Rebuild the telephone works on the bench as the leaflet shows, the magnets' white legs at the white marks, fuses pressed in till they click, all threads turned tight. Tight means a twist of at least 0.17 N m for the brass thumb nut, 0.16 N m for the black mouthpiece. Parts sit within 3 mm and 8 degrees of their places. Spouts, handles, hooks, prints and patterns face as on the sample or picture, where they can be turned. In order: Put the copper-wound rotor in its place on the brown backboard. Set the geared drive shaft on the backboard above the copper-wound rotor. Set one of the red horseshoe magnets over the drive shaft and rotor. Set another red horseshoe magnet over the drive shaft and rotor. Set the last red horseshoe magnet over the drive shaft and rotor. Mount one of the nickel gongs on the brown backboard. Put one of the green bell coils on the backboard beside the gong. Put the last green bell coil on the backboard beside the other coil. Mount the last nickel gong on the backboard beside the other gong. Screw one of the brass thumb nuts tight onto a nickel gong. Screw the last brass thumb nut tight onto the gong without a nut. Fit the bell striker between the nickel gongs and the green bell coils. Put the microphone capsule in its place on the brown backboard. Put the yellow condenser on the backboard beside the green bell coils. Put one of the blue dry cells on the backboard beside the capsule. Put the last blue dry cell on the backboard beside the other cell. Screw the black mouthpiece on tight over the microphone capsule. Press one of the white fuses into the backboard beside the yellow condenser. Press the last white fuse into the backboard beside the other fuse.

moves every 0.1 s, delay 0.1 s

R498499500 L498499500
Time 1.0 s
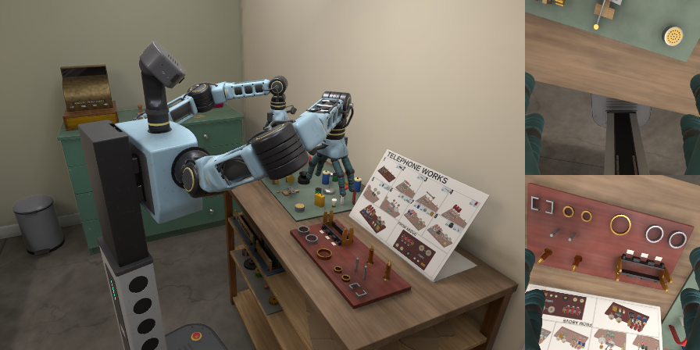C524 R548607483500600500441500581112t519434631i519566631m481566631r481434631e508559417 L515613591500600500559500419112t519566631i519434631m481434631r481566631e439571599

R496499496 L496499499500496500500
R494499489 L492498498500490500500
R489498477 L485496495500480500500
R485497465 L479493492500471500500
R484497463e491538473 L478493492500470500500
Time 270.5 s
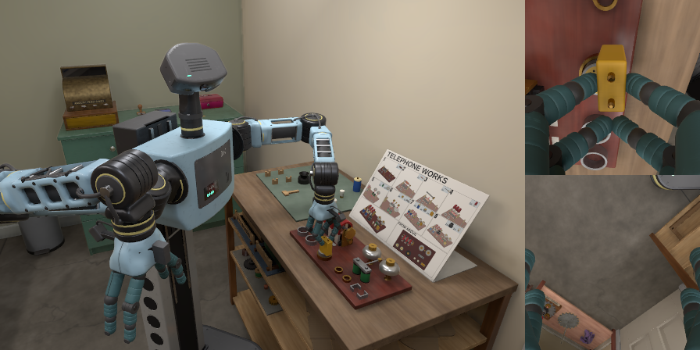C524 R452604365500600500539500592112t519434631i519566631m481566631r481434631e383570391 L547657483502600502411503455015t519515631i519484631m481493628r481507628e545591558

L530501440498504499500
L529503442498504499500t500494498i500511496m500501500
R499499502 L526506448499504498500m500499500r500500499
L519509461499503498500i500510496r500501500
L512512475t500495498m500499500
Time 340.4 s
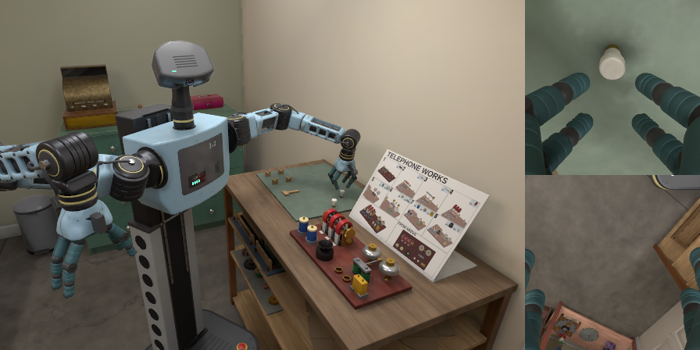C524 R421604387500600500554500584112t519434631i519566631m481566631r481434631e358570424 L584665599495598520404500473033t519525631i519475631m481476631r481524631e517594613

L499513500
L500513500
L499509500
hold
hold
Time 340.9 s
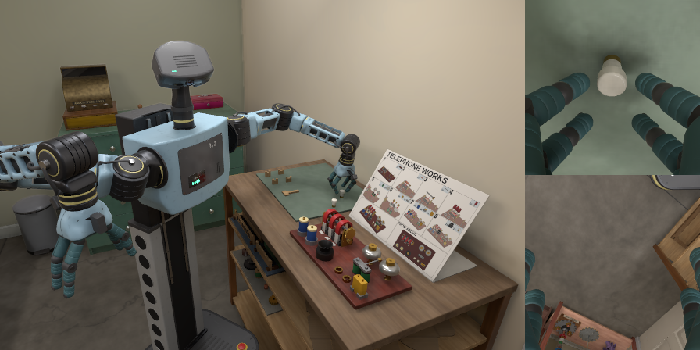C524 R421604387500600500554500584112t519434631i519566631m481566631r481434631e358570424 L584671599494598520404500473033t519525631i519475631m481476631r481524631e519594612

Lt500494500i500506500m500505500r500494500
Li500511500r500490500
Lt500494500i500505500m500505500r500495500
Lt500494500i500506500m500505500r500495500
Lm500505500r500497500
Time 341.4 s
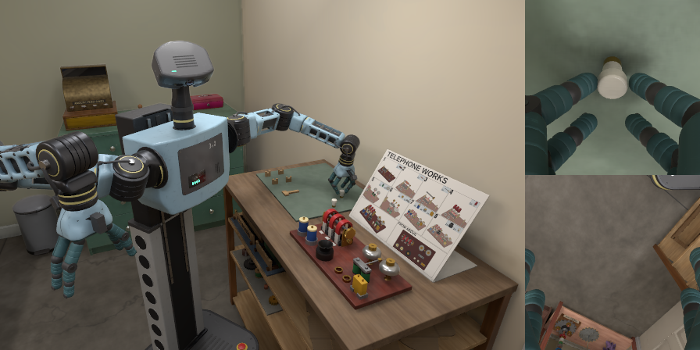C524 R421604387500600500554500584112t519434631i519566631m481566631r481434631e358570424 L584671599495598520404500473021t519519631i519482631m481480631r481518631e518594612

Lt500498499i500502499m500501499r500498499
Lt500493497i500512495m500509496r500490496
Lt500487494i500521491m500517492r500482492
Lt500484493i500525488m500521490r500479490
Lt500484493i500525488m500517492r500483492
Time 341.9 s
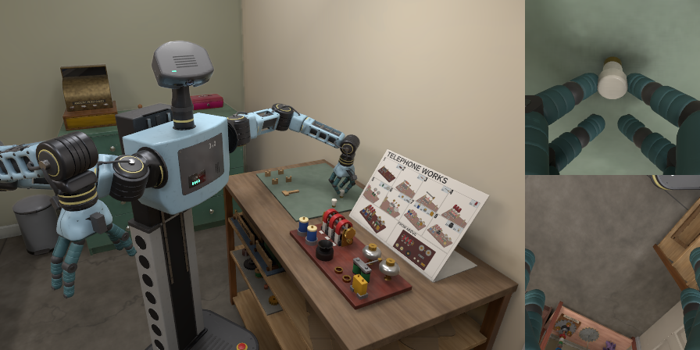C524 R421604387500600500554500584112t519434631i519566631m481566631r481434631e358570424 L584671599495598520404500473017t519516631i519484631m481489628r481509628e518594612

Lt500484493i500526487
hold
hold
L499491499
L498482494500499500500
L496476478500496500500t500485494i500525488m500512494r500488494
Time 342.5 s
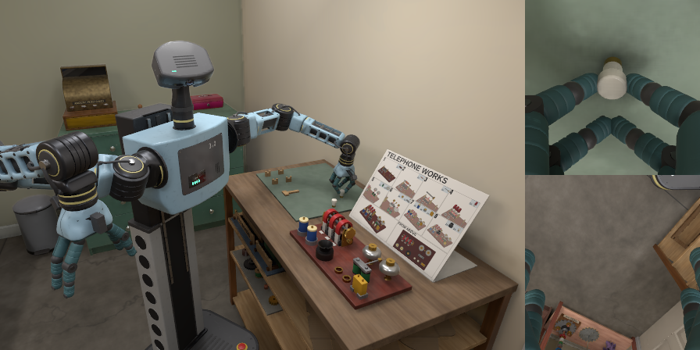C524 R421604387500600500554500584112t519434631i519566631m481566631r481434631e358570424 L584670598495598520404500473015t519515630i519484631m481494627r481505627e518594612

L494476460500493499500
L492480446500491499500
L491483438499490500500
L490485436499489500500i500524489m500511495r500489494
L490486435499489500500
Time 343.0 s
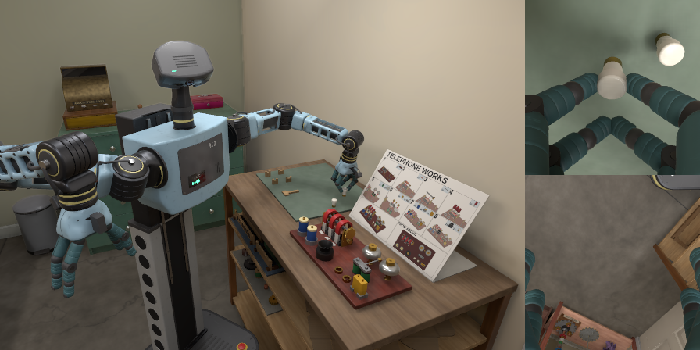C524 R421604387500600500554500584112t519434631i519566631m481566631r481434631e358570424 L582661581494598519407501464015t519515630i519484631m481493627r481504627e522593610

L490486435499489500500
L490486435499489500500t500486495r500490495e524492468
L490486435499489500500e524491465
L491485435499489499500t500487495i500523490m500510495r500491495e523491463
L490485436499489499500i500522490e522491459
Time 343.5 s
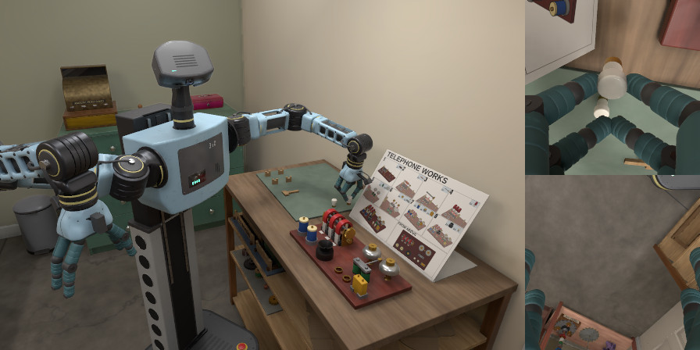C524 R421604387500600500554500584112t519434631i519566631m481566631r481434631e358570424 L579655552491598517414501448016t519516631i519484631m481493627r481505627e533590598

L490485436499488499500i500521491m500509496r500492496
L489486436499488500500t500487495m500508496
L489486436499489500500
L488486436500489500500t500488495i500520491r500493496
L487486436500489500500
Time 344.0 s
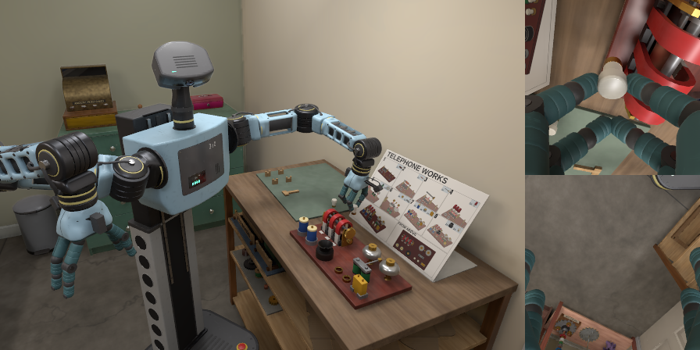C524 R421604387500600500554500584112t519434631i519566631m481566631r481434631e358571424 L576649523488598516425502434016t519516631i519484631m481493627r481505627e542587579

L485485436500489500500t500488496m500507497
L484485437499489499500
L482485437499489499500t500487495i500521491m500508496r500492496
L480486439499489499500
L476488440500489500500
